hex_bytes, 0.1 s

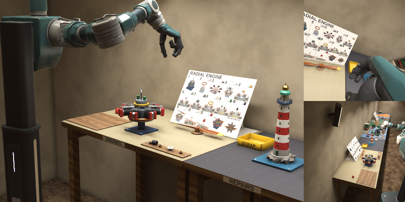R 79 227 1931, 1 100 5, 94 -3 33, 27, tips 15 25 125, 24 67 125, 6 68 125, -10 40 66, -21 39 59. Base. Camera 1433, 0 22 98, 100 0 0

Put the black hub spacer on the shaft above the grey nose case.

7FA801801800800800B678008008008008008008008008008008008008008008007A57397CB
